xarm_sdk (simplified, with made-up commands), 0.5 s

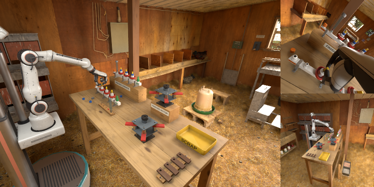R 631 108 979, 5 0 -100, 100 2 5, 0, tips 25 52 154, 26 80 156, 9 64 88, -14 61 79, -31 60 72. Base. Camera 76 -1236 1522, 56 72 -41, 79 -61 0
arm.set_servo_cartesian([630.7, 108.2, 979.5, 177.2, 0.0, 91.4])
arm.set_gripper_position(0)
arm.move_thumb(24.9, 51.7, 154.0)
arm.move_index(25.9, 79.6, 156.4)
arm.move_middle(9.2, 64.0, 88.4)
arm.move_ring(-14.3, 61.2, 79.0)
arm.move_little(-31.4, 59.5, 71.9)
base.move(0.0, 0.0, 0.0)

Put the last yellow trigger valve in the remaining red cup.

arm.set_servo_cartesian([631.0, 108.7, 975.9, 177.1, 0.0, 91.4])
arm.move_thumb(25.7, 56.2, 151.9)
arm.move_index(26.2, 75.6, 154.6)
arm.move_ring(-14.5, 61.6, 78.4)
arm.move_little(-30.9, 59.4, 72.0)
